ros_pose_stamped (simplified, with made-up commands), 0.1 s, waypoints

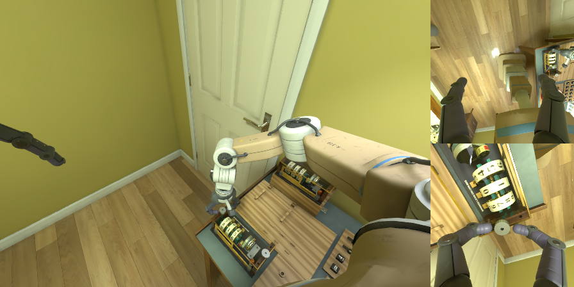R 382 -245 83, 0 0 -100, 24 97 0, 33, tips 0 -25 130, 0 25 130. L 400 160 530, 0 0 -100, 0 -100 0, 126, tips 0 75 146, 0 -74 147. Base. Head -30 40. Camera 90 -43 738, 66 -38 -65, -50 -87 0
right_pose: {position: {x: 0.3819, y: -0.2449, z: 0.0833}, orientation: {x: -0.120, y: -0.993, z: -0.001, w: 0.001}}
right_gripper: {position: 0.0331}
right_thumb: {thumb_x: 0.0000, thumb_y: -0.0248, thumb_z: 0.1300}
right_index: {index_x: 0.0000, index_y: 0.0249, index_z: 0.1305}
left_pose: {position: {x: 0.4004, y: 0.1601, z: 0.5302}, orientation: {x: -1.000, y: 0.000, z: 0.001, w: 0.001}}
left_gripper: {position: 0.1261}
left_thumb: {thumb_x: 0.0000, thumb_y: 0.0746, thumb_z: 0.1460}
left_index: {index_x: 0.0000, index_y: -0.0740, index_z: 0.1466}
base: {forward: 0.0000, left: 0.0000, turn_left: 0.000}
head: {pan: -0.519, tilt: 0.700}

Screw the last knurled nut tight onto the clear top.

right_pose: {position: {x: 0.3823, y: -0.2456, z: 0.0833}, orientation: {x: 0.129, y: -0.992, z: -0.001, w: 0.002}}
right_gripper: {position: 0.0332}
right_thumb: {thumb_x: 0.0000, thumb_y: -0.0252, thumb_z: 0.1294}
right_index: {index_x: 0.0000, index_y: 0.0250, index_z: 0.1304}
left_pose: {position: {x: 0.4008, y: 0.1608, z: 0.5301}, orientation: {x: -1.000, y: 0.000, z: 0.001, w: 0.001}}
base: {forward: 0.0003, left: 0.0001, turn_left: 0.000}
head: {pan: -0.502, tilt: 0.692}
